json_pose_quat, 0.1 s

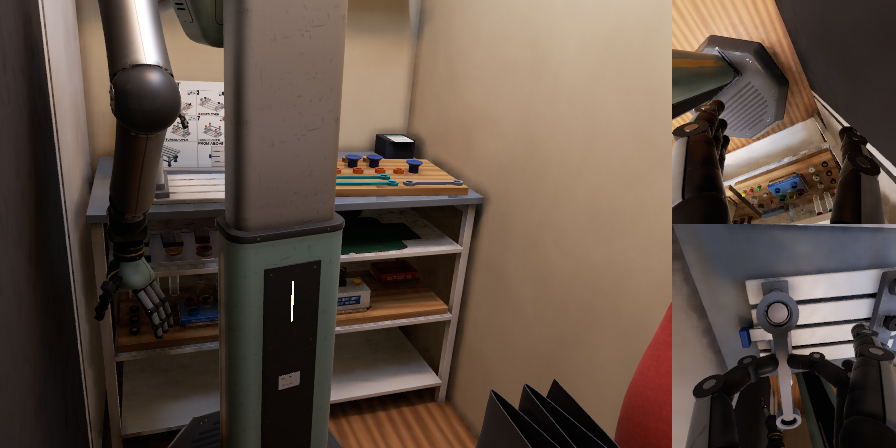R 561 84 986, -2 -7 -100, -20 -98 7, 8, tips 0 -15 129, 23 81 144, 0 11 130, -23 77 145. L 75 252 671, 0 2 -100, 66 75 1, 126, tips 0 76 145, 23 -74 147, 0 -74 147, -23 -74 147. Base. Camera -1014 407 1301, 81 -47 -35, -48 -87 6
{"right": {"position": [0.561, 0.084, 0.986], "rotation": [0.035, 0.994, -0.100, -0.005], "gripper": 0.008, "thumb": [0.000, -0.015, 0.129], "index": [0.023, 0.081, 0.144], "middle": [0.000, 0.011, 0.130], "ring": [-0.023, 0.077, 0.145]}, "left": {"position": [0.075, 0.252, 0.671], "rotation": [0.005, -0.355, -0.935, -0.009], "gripper": 0.126, "thumb": [0.000, 0.076, 0.145], "index": [0.023, -0.074, 0.147], "middle": [0.000, -0.074, 0.147], "ring": [-0.023, -0.074, 0.147]}, "base": [0.000, 0.000, 0.000]}

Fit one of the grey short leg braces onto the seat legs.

{"right": {"position": [0.561, 0.083, 0.981], "gripper": 0.000, "thumb": [0.000, 0.002, 0.116], "middle": [0.000, -0.013, 0.114]}}
